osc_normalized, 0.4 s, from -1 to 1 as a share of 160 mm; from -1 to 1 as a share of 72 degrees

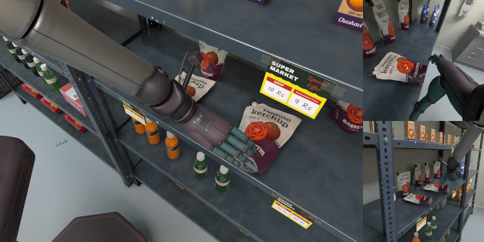R 121 -562 1030, 28 -32 -91, -73 -69 2, 96, tips 15 -36 106, 21 129 107, 4 130 108, -13 131 105, -31 124 85. Camera -241 -441 1583, 60 -4 -80, -12 -99 -5

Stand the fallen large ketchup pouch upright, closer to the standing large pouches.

[0.042, -0.250, -0.100, 0.044, 0.031, 0.022, -1.00, 0.000, 0.000, 0.000, 0.000, 0.000, 0.000, 0.000, 0.000, 0.000, 0.000, 0.000, 0.000, 0.000, 0.000, 0.000]
